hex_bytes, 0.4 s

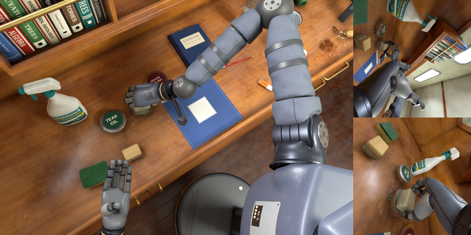R -80 810 356, -25 91 33, -94 -16 -29, 60, tips 14 9 125, 21 83 126, 3 84 125, -12 76 122, -27 77 110. L -110 619 51, 31 -84 45, 21 -41 -89, 96, tips 15 12 123, 21 -106 124, 3 -106 125, -12 -107 122, -28 -105 102. Camera 868, 6 94 34, 100 -6 0

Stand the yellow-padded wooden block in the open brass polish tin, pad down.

8007FF80080F7FD81E0FA80C74C8018018C58037FF8B48007FF9188027FF8F77CE7FF800800800800800000800800800800800800800800800800800800800800800
